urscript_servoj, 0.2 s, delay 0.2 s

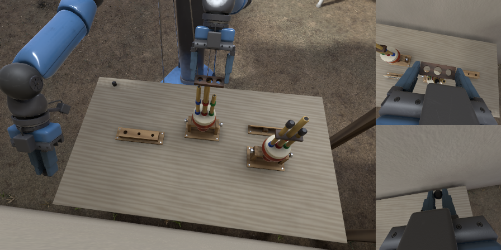R joints 5 45 53 4 -61 -5, 817 -266 347, 61 0 -79, 0 -100 0, 19. L joints -17 5 128 -10 -96 11, 530 119 405, 62 -1 -79, -3 -100 -1, 81. Torso joints 802. Base. Camera 911 112 881, -43 -7 -90, -12 99 -2
servoj([0.0843, 0.7848, 0.9275, 0.0613, -1.0559, -0.0935]) # right
rq_move(203) # right
servoj([-0.2920, 0.0932, 2.2375, -0.1695, -1.6827, 0.1847]) # left
rq_move(36) # left
set_torso([0.802])
set_base([0.000, 0.000, 0.0000])

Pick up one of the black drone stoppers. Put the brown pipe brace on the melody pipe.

servoj([0.0844, 0.7864, 0.9236, 0.0614, -1.0541, -0.0936]) # right
rq_move(255) # right
servoj([-0.3404, 0.0142, 2.2864, -0.2069, -1.6666, 0.2470]) # left
rq_move(63) # left
set_base([0.000, 0.000, -0.0004])
